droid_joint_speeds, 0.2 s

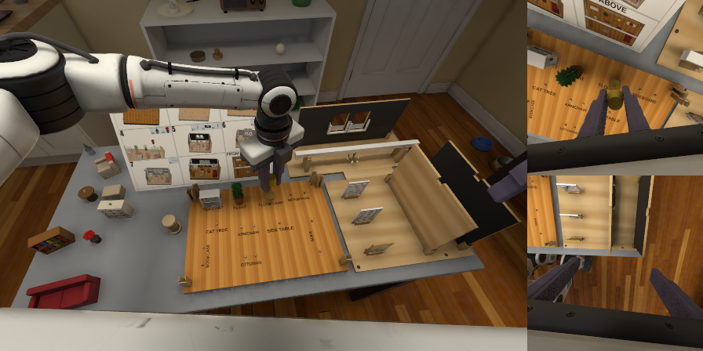R joints -6 97 24 118 -74 103 -151, 330 -410 288, 0 0 -100, 5 -100 0, 128. L joints 89 9 -103 83 91 -77 112, 458 -5 98, 0 0 -100, 62 -79 0, 26. Torso joints 386. Base. Head 2 54. Camera 143 2 566, 59 2 -81, 3 -100 0

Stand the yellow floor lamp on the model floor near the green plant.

[0.00, 0.00, 0.00, 0.00, 0.00, 0.00, 0.00, 0.00, -0.03, -0.01, -0.02, -0.02, -0.03, 0.03, 0.00, 0.83, 0.000, 0.000, 0.000, 0.00, 0.00, 0.00]
